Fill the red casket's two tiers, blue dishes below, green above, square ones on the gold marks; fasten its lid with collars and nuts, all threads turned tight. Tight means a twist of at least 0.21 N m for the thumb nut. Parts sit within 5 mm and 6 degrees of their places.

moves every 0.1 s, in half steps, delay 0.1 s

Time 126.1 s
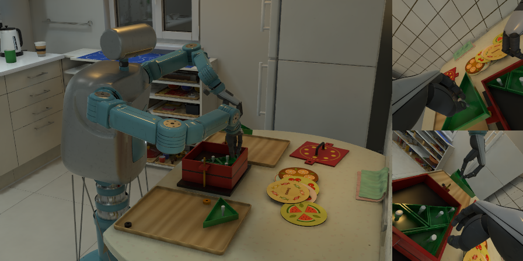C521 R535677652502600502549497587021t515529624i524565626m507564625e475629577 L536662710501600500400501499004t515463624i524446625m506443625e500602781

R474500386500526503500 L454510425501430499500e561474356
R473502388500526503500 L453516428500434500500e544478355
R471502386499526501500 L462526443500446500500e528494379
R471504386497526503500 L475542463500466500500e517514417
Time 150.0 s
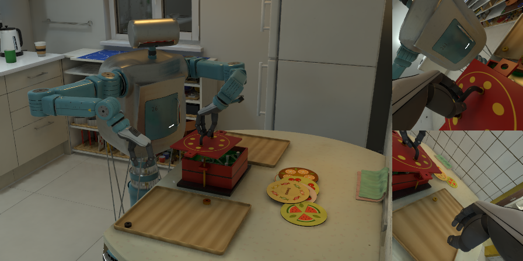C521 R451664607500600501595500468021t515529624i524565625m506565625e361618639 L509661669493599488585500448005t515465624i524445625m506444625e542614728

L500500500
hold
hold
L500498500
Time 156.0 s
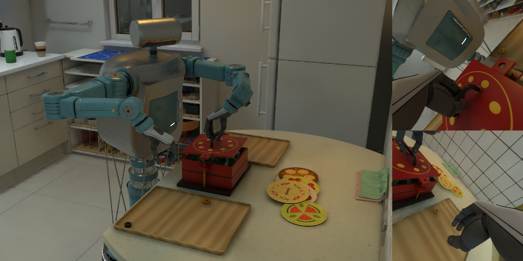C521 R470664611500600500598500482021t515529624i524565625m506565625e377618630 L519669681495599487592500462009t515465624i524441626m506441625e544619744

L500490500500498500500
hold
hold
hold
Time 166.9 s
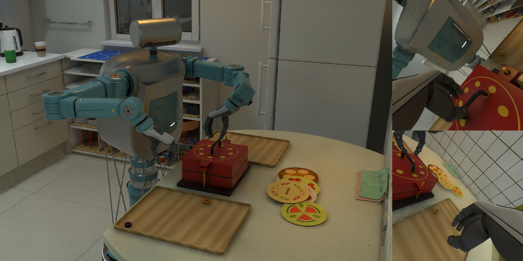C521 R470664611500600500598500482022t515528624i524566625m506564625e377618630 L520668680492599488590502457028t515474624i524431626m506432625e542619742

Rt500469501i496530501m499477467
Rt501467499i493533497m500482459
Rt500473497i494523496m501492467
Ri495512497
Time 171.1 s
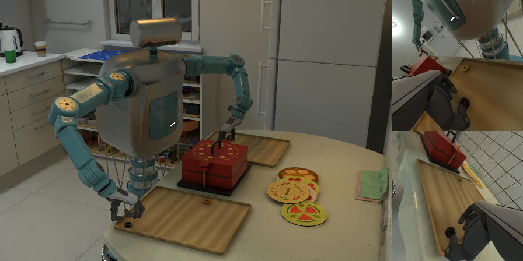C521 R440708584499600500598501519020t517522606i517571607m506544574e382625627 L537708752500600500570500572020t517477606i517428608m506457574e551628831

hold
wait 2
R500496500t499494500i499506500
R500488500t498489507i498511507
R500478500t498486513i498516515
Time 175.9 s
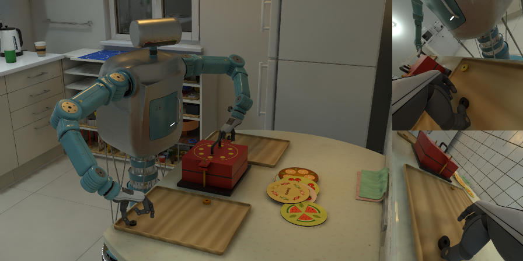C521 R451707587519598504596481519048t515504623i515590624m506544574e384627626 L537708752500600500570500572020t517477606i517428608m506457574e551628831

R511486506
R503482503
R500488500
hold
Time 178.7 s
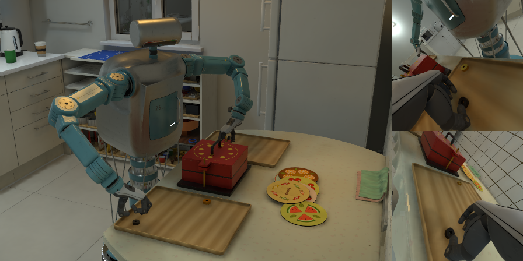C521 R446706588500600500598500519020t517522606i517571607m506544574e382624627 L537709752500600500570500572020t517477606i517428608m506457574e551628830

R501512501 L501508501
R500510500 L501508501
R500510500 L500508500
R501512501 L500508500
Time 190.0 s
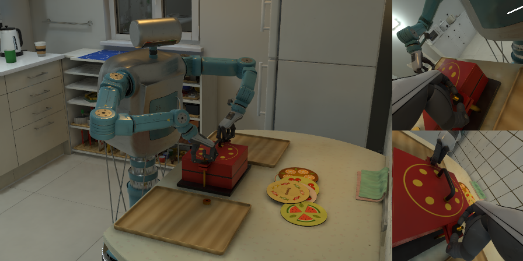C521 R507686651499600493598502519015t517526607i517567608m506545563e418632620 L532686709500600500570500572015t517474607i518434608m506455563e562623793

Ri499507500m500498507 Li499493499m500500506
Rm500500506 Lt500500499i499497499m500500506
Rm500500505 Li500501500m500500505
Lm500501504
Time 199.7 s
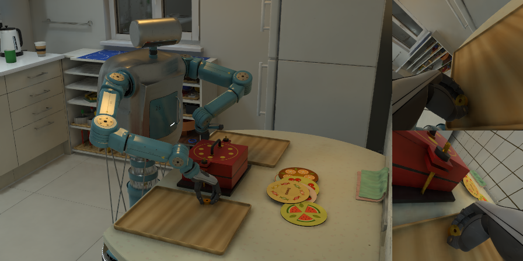C521 R509709621500600499598500519022t515528624i524565625m506564625e417640621 L510709747500600500502500400023t515473624i524435625m506435625e554634764

R500464500 L500464500t501492498
R500432500 L500432500
R501408501 L500404500e511438506
R500390503500496500500 L501386499500494500500t501492498i499506498e510426510
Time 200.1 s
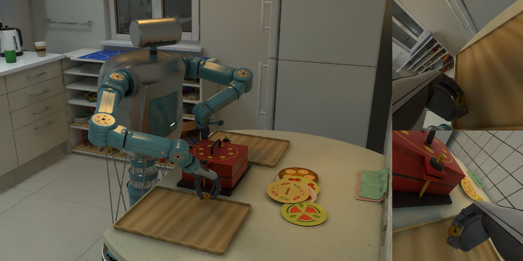C521 R509699621500600499598500519022t515528624i524565625m507564625e415635620 L510699747500600499501499400022t515472624i524434626m506435625e556626765

R500386506501488501500 L503384494501486501500t501491498i499507498m500503499e509426519
R500396517501468501500 L507398487501464501500t501490498
R499414531503448500500 L512418480501444501500
R501442538503436500500 L515446478500434500500
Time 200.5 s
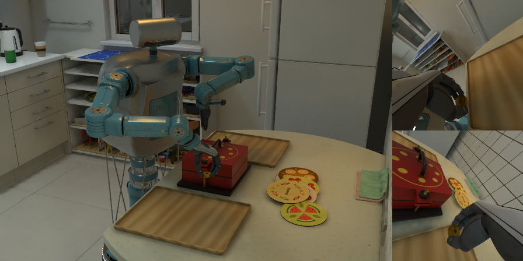C521 R508677623500600500594500534022t515528624i524565625m507564625e416629619 L511677745500600499519499402022t515472624i524435625m506435625e558613771

R499464540500432500500 L515468475500432500500e509482541
R499482540500432500500 L515484475501430501500e508490540
R499490540501432501500 L515492475501430501500e508498540
R501498541501434501500 L516498476500432500500e508502543
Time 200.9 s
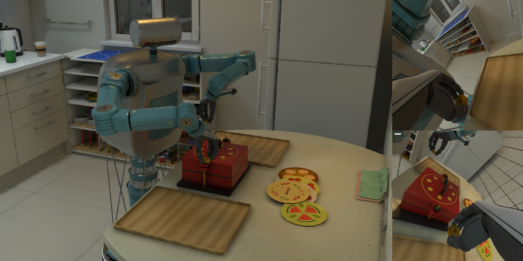C521 R508670631501600500571500570022t515528624i524565625m507564625e423628619 L513670740500600500559500419022t515472624i524435625m506435625e560611777

R501500541500434500500 L516498476500432500500e506502544
R499500540500434500500 L515498478500432500500e505502545
R498500538499434501500 L513500476500432500500e505504545
R499500540499434501500e560494517 L515502475500432500500e505500545
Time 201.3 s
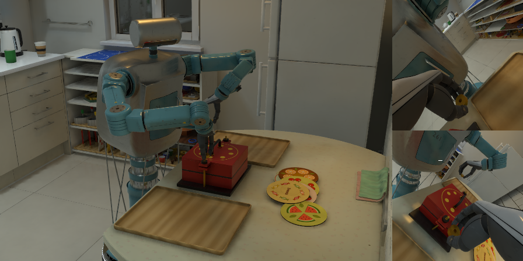C521 R508670639500600500530500595022t515528624i524565625m507564625e434629621 L516670735500600500591500458022t515472624i524435625m506435625e561611786

R501502538501434501500e559494518 L516500476500432500500e498498547
R499502537501436501500 L515498478499432499500e499496548
R498504535499442501500 L513500476497432500500e498496547
R499506528499452501500 L513500476497432500500t503490497e495490541
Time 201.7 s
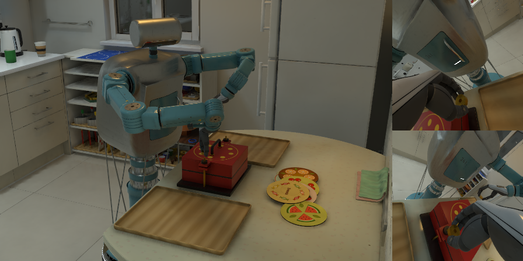C521 R507670648500600501477499597022t515528624i524565625m507564625e449628626 L520670730500600501599500513022t515472624i524435625m506435625e561611798

R498508521500462500500 L515500478500432500500
R498514513500478500500 L515498478500432500500
R500518506 L515498475499432501500
R500512500 L513500476499432501500e492474524
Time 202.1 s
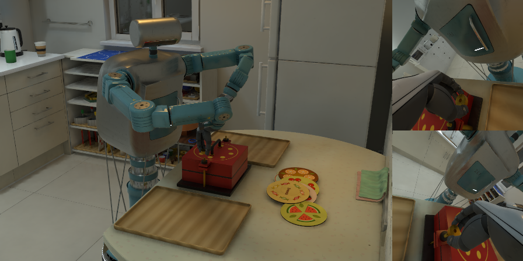C521 R507673652499600500456500590022t515528624i524565625m507564625e453629629 L523670725500600500581500559022t516472624i524435625m506435625e560608805

L513500476500432500500e493466515
L513498476500432500500e493466507
L513498476500430500500e494468497
L515500478500430500500e495472486
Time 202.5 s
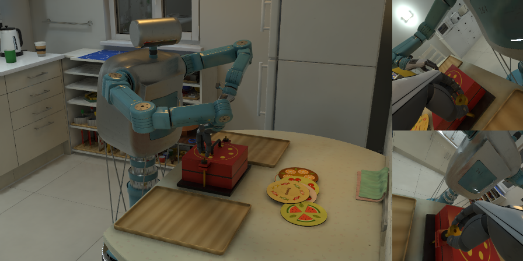C521 R507674652499600500456500590022t515528624i524565625m507564625e453630629 L526670720500600500543500590022t516472624i524435625m506435625e558601806

L513500476500430500500
L513500476500432500500
L515500475499432499500
L515500475499432499500
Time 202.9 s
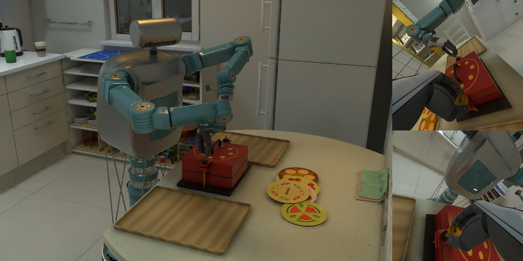C521 R507673652499600500456500590022t515528624i524565625m507564625e453630628 L528670715500600501501499600022t516472624i524435625m506435625e559600802

L512502478497438500500
L510506482497448500500t500490498e501506449
L509508486500460500500e501500458
L506514492500476500500e501502472
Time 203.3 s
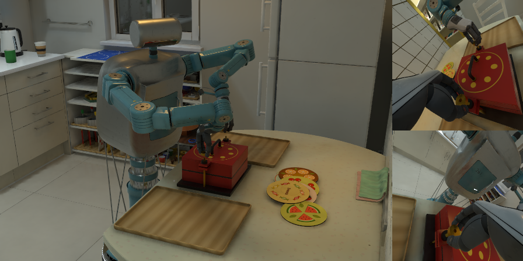C521 R507674652499600500456500590022t515528624i524565625m507564625e453630628 L531671711500600500458500591022t516472624i524435625m506435625e560602793

L501516499500490500500e502510487
L500512500
L500506500
hold
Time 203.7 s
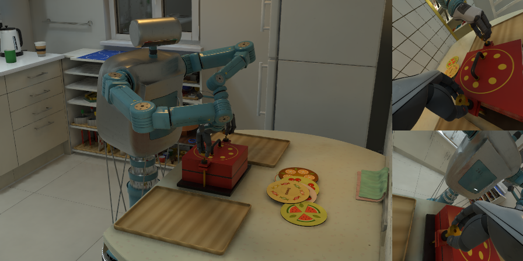C521 R507674652499600500456500590022t515528624i524565625m507564625e453629629 L532674710500600500448500586022t515472624i524435625m506435625e560603789

hold
hold
R500500500 L500500500
R500504500 L501502499
R500506500 L501506499499500501500t503490498i498508498
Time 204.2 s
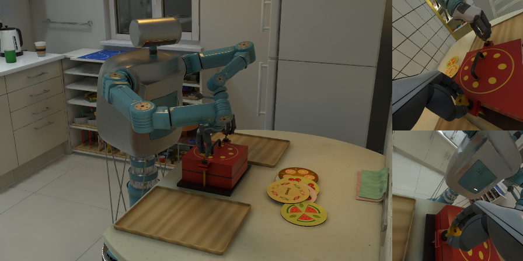C521 R507674652499600500456500590022t515528624i524565625m507564625e453629629 L532674710500600500449500586022t515472624i524435625m506435625e560603789

R500510500 L501510499
R500510500 L500510500
R500510500 L500510500
R500510500 L500510500
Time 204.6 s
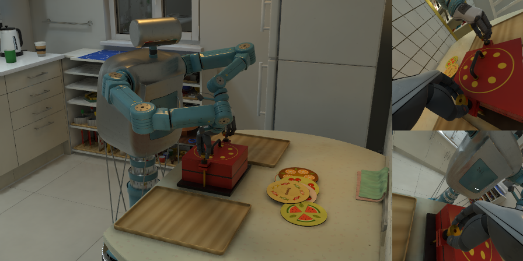C521 R507676652499600500456500590022t515528624i524565625m507564625e452630629 L532676709499600499449500586022t516472624i524435626m506436625e560605788

R500512500 L500510500
R500510500 L500508500
R500508500 L500508500
R500506500
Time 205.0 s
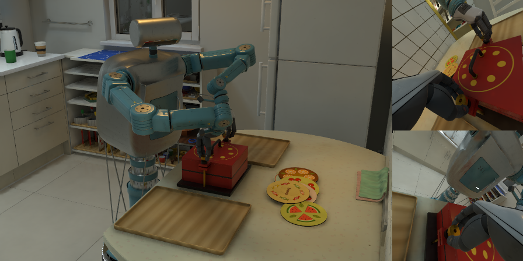C521 R507678652499600500456500590022t515528624i524565625m507564625e452632629 L532678709499600499449500586022t516472625i524435626m506436625e560606788

R500502500 Lt501490497m500502500
hold
R500500500 L500500500
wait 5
R500504500t501507498i500497499m500498499 L499504499t500494499i499505499m500501500
R494508500499500499500t500501500i500499500m500499500 L500508497501500499500t500499500i500501500
R477508505t500499500i500501500m500501500 L520508495t500501500i500499500m500499500
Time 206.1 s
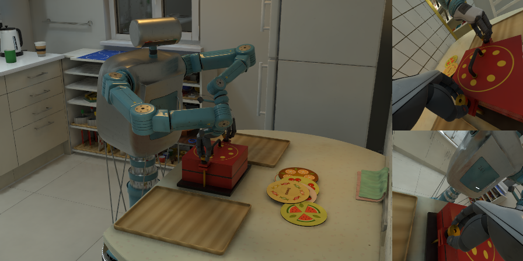C521 R507678652500600500456500590022t515527624i524565625m507564625e452632629 L532678709499600499449500586023t515473624i524435626m506435625e561607788

R460506513t500499500i500502500m500502500 L538506488t500501500i500498500m500498500
R458502526t502501499i500504500m500503500 L543500475t500500499i500497500m500497500
R472500538t501503499i500504500m500504500 L533498465t500497499i500496500m500496500
R493500542t499503499 L512498458t502495499
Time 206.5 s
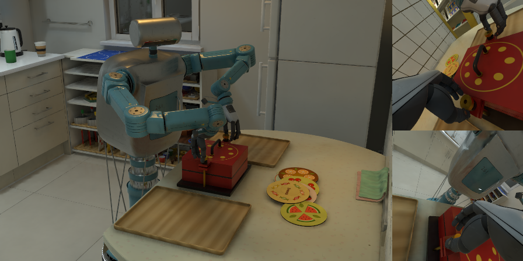C521 R500679655500600499456501590032t517520625i524567625m507566625e445633626 L539679706500600500449500586033t513481625i524433626m506433625e561607788

R513500540t497503499 L490500457t504494499
R532500528 L470500468t507495499e494494456
R544500511t492500500 L458502485t509498500
R541502488t491496501 L457502508t508503501
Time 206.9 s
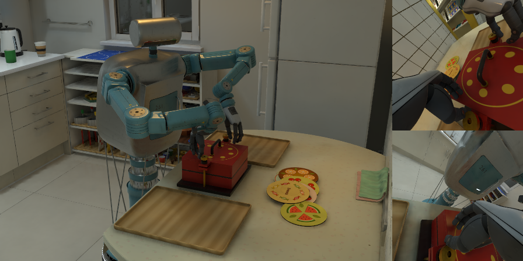C521 R502679661500600499456501590026t521528623i524569625m507569625e448634627 L538679700500600500449500586026t511472623i524430626m506431625e560607781

R532504470t493492501 L467504526t505505502
R512502458t497491501 L485502539t502507502
R492500457t500491501 L505500540t499505501
R474500470t502494501 L523500530t496503500
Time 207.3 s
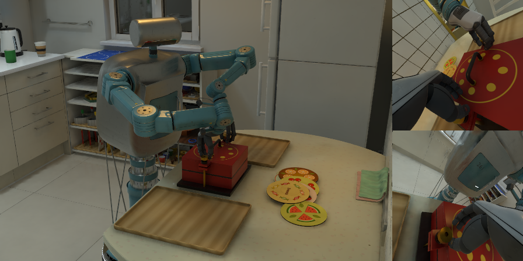C521 R508679656500600500456500590031t510523624i524569625m507569625e453633630 L531679705500600500449500586029t522475624i524430626m506431625e560607784

R461502485t505497501e461496479 L538502519t493503500
R462500506t505500501e462496481 L545500498t492500500
R468500525t505504500 L540500478t492496499
R485500536t503506500 L523500461t495492499
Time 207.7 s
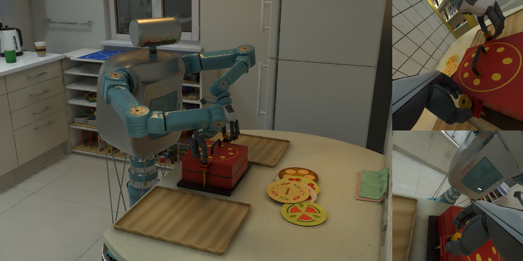C521 R501679654500600499456501590039t514515625i524569625m507569625e446633626 L538679707500600500448500586038t515484625i524430626m506431625e561607788

R505500543t501509499 L501498455t499491499e495492457
R525500537t498510499 L478498463t503491499
R539500523t494509499 L465498475500500500500t505495500
R547500500t491503499 L458500496t507499501
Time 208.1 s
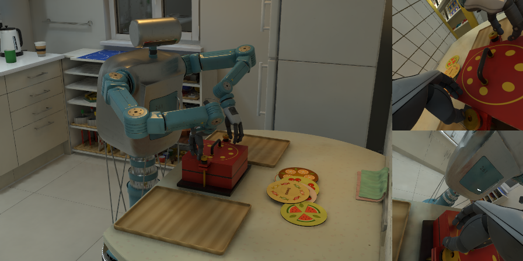C521 R502679661500600499456501590027t523527624i524569625m507569625e449634628 L537679700500600500449500586027t509472623i524430626m506431625e560607780

R541502480t491497500 L461504515t507503501
R523502464t494492501 L475504532t506507502
R504502458t497489502 L493504542t503509502
R482502461t500489502 L516502540t499510502
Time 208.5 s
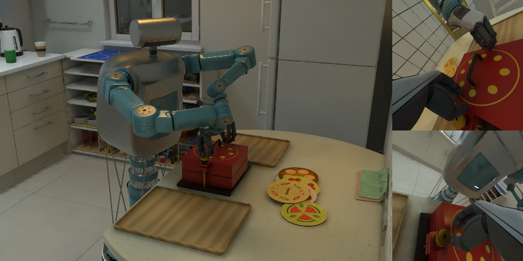C521 R508679657500600500456500590024t511530623i524569625m507569625e453633630 L531679703500600500449500586024t520470623i524430626m506431625e560607782

R467502471t504492501 L532502528t496509501
R459502492t507496501e461496479 L541502508t493505500e501492530
R461502515t508501500 L544500488t492500499
R475500532t507505500 L532498470t493495499
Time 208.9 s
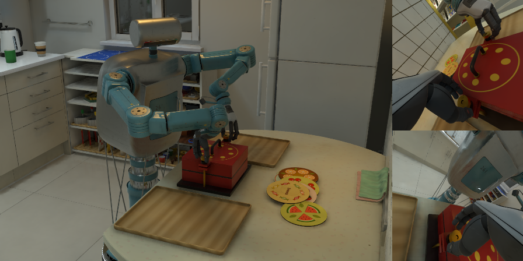C521 R502679654500600499456501590039t512515625i524569625m507569625e446633626 L537680708500600500449499586040t519485625i524430626m506431625e561607788

R492500541t504508500 L515498458t496491499
R515500539t501510499 L490500457t500489499
R532500530t497510499 L470498465t504489499
R545500512 L458500485t508493500
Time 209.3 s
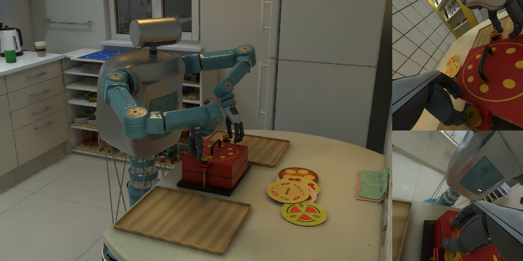C521 R501679661500600499456501590031t524523624i524569625m507569625e448634627 L539679700500600501449500586031t507476623i524430626m506431625e560607781

R545502490t491500500 L456502506t509499501
R533502471t491494501 L467504526t508504501e501498504
R515502458t493490502 L484504538t505508502e502496520
R491502456t497488502 L506504541t502510502
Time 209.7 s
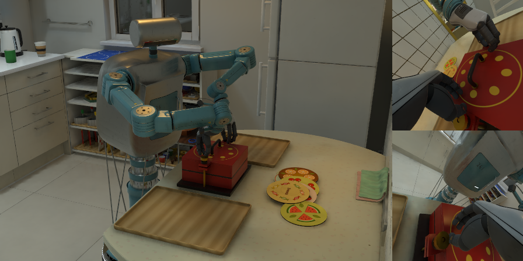C521 R508679659500600500456500590022t513532622i524569625m507569625e454633630 L531679702500600500449500586022t519468622i524430626m506431625e560607781

R474502464t501488502 L523502536t498510502
R461502482t506492501 L539500518t495508501
R457502505t508497501e461498482 L545500498t493504500
R467502523t508502500 L539500477t492499499
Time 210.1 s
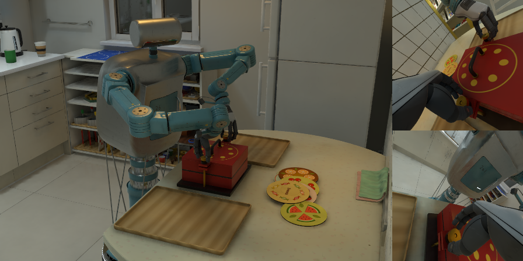C521 R503679653500600499456501590039t510515625i524569625m507569625e447633626 L536680708500600500449499586038t521484625i524430626m506431625e561607788

R484500538t506507500 L525500462t494493499
R506500541t503510499 L502500456t497489499
R525500534t499509499 L481498457t502488499
R539500521t495508499 L462498472t506489500e494494459
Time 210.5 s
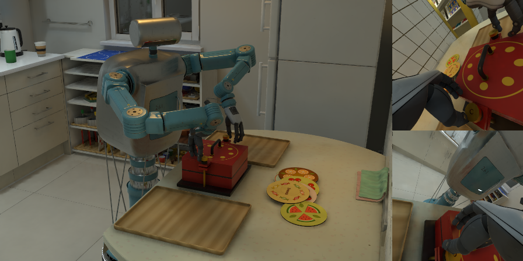C521 R500680659500600499456501590036t522518625i524569625m507569625e446634626 L540680703500600501449499586038t509483624i524430626m506431625e560607785

R547502502 L453502495t509495500
R540502478t491497501 L460504519t509501501
R526502461t492493502 L472504535t506505501
R502502453t495490502 L493504542t503508502
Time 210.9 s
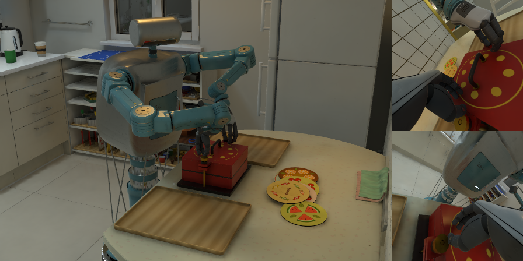C521 R508679660500600500456500590022t514532623i524569625m507569625e454633630 L532679702500600500449500586022t518468622i524430626m506431625e560607780

R485502456t499489502 L512502541t499509502
R487502466t503491501 L511502531t497509502
R498502480t506495501 L504500518t494506501
R503500492t504500500m500501500 Lt495502500
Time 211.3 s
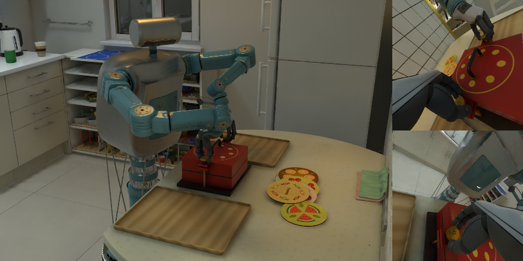C521 R507680653500600500456500590033t511521625i524569625m507569625e452633629 L532680708500600500448500586031t521477625i524430626m506431625e560607786

Rt503503500 L500500503t497499500
Rt502504499 Lt498497500m500499500
hold
Rt500502500
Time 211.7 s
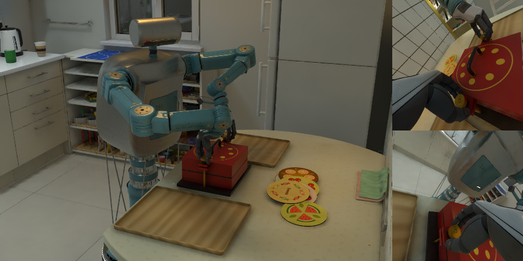C521 R507680652500600499456501590032t515523624i524569625m507570625e452633629 L532680709500600500449500586031t516476625i524430626m506430625e561607787

Rt500501500
hold
R489502503 L511502497
R467502506501500499500 L533504494e501494513
R459502515e458502479 L544504485
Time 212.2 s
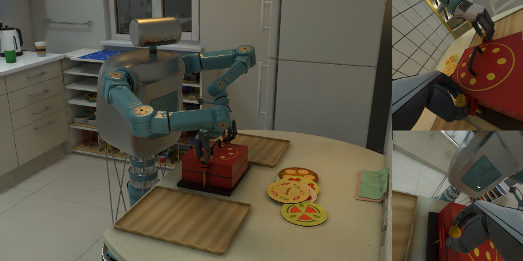C521 R505680652500600499456501590032t515523624i524569625m507570625e451633629 L534680709500600500449500586032t516477625i524430626m506430625e561607787

R463502527e466500485 L540500473t499497499
R481500538t500504500 L523498461
R500500544 L501500455t502495499
R522500537t498503500 L481500460
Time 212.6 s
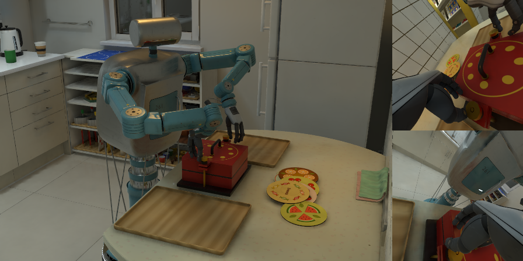C521 R499680658501600499456501590032t517523625i524569625m507570625e444634626 L540680703500600500449500586032t513477624i524430626m506430625e560606786

R539500526t496503499 L465500472t504498500
R547502505 L458502493t505500500
R543502481t495497500 L456502515
R528502465t497494501 L468502530t502503500
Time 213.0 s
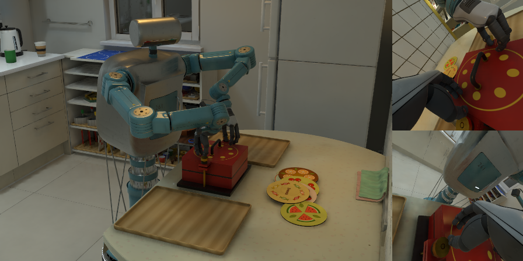C521 R507680662501600500456500590025t515529623i524569625m507570625e451634629 L534680699500600500449500586027t516472624i524430626m506430625e559607778

R509500458t499494501 L485502542t500505501e502496523
R490500460500500500500t500495501 L508500540t498503501
R471500467t502496500 L528500535
R459500484t504498500e461496479 L539498518t495501500
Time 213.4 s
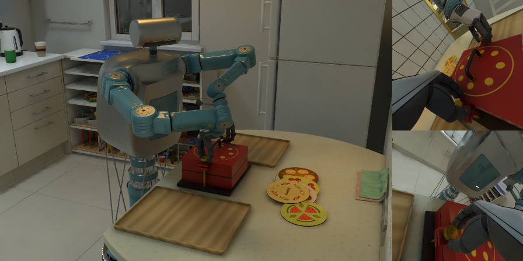C521 R506680653501600500456500590034t511521625i524569625m507570625e451634629 L533680707500600500449500586033t519478625i524430626m506430625e560607785

R456500506t505501500e459496481 L548500498
R467500526t503503500 L542500477t495496499
R482502539t502505500 L528498460t497493499
R502502542t500505500 L502498456t500494499
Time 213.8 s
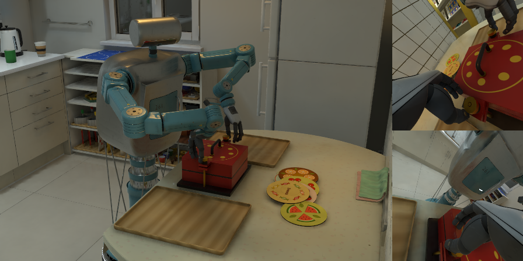C521 R499680657500600500456500590034t518521625i524569625m507570625e445634626 L540680704500600500449500586033t512478624i524430626m506430625e560607786

R520500539t498505499 L482500461t501495500
R538500525t496503499 L467502474t503497500
R548500507t494501500 L458502491t504500501e495496469
R544502485t493497500 L459502512t504502501
